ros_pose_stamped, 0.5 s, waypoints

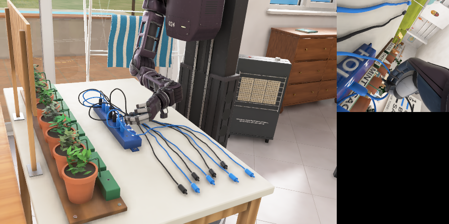R 439 128 95, 85 -48 -22, 50 87 2, 9, tips 13 29 104, 19 50 105, 5 50 105, -8 37 47, -18 35 43. Base. Camera 1025 857 536, -66 -63 -40, -72 69 9
pose: {position: {x: 0.4392, y: 0.1277, z: 0.0948}, orientation: {x: 0.207, y: 0.752, z: -0.155, w: 0.606}}
gripper: {position: 0.0087}
thumb: {thumb_x: 0.0129, thumb_y: 0.0286, thumb_z: 0.1041}
index: {index_x: 0.0194, index_y: 0.0497, index_z: 0.1053}
middle: {middle_x: 0.0050, middle_y: 0.0500, middle_z: 0.1052}
ring: {ring_x: -0.0081, ring_y: 0.0365, ring_z: 0.0468}
little: {little_x: -0.0181, little_y: 0.0347, little_z: 0.0428}
base: {forward: 0.0000, left: 0.0000, turn_left: 0.000}

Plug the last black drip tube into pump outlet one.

pose: {position: {x: 0.4383, y: 0.1279, z: 0.0723}, orientation: {x: 0.207, y: 0.752, z: -0.155, w: 0.606}}
gripper: {position: 0.0000}
thumb: {thumb_x: 0.0148, thumb_y: 0.0465, thumb_z: 0.0971}
index: {index_x: 0.0180, index_y: 0.0402, index_z: 0.1020}
middle: {middle_x: 0.0053, middle_y: 0.0420, middle_z: 0.1012}
ring: {ring_x: -0.0082, ring_y: 0.0367, ring_z: 0.0465}
little: {little_x: -0.0175, little_y: 0.0339, little_z: 0.0434}
base: {forward: 0.0003, left: -0.0007, turn_left: 0.000}
